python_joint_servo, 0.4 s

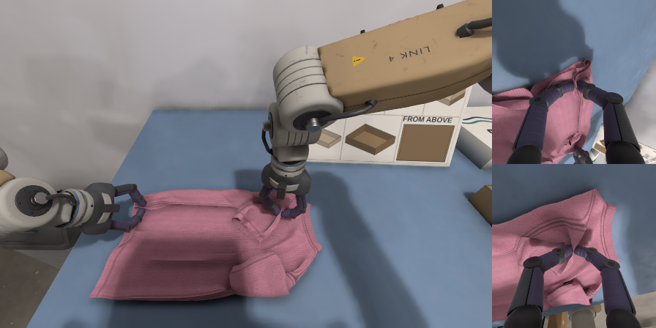R joints 121 -2 -117 94 -62 26 -65, 377 -78 827, -2 -4 -100, -35 -94 5, 0, tips 0 -9 143, 0 6 143. L joints 110 56 -113 141 -58 -32 -16, 393 246 820, 53 -21 -82, 84 -1 55, 0, tips 0 10 145, 0 -6 144. Torso joints 373. Base. Head 0 45. Camera 117 2 1244, 70 0 -71, 0 -100 0
right.servo_j([2.109, -0.030, -2.049, 1.642, -1.091, 0.457, -1.133])
right.gripper.move(0.000)
right.move_thumb(0.000, -0.009, 0.143)
right.move_index(0.000, 0.006, 0.143)
left.servo_j([1.920, 0.973, -1.975, 2.468, -1.018, -0.565, -0.285])
left.gripper.move(0.000)
left.move_thumb(0.000, 0.010, 0.145)
left.move_index(0.000, -0.006, 0.144)
torso.move(0.373)
base.move(0.000, 0.000, 0.000)
head.move(0.002, 0.786)

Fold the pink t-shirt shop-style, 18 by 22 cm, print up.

right.servo_j([2.102, -0.020, -2.046, 1.658, -1.084, 0.445, -1.126])
right.move_thumb(0.000, 0.015, 0.129)
right.move_index(0.000, -0.027, 0.119)
left.servo_j([1.914, 0.974, -1.977, 2.468, -1.015, -0.570, -0.290])
left.move_thumb(0.000, -0.003, 0.139)
left.move_index(0.000, 0.009, 0.137)
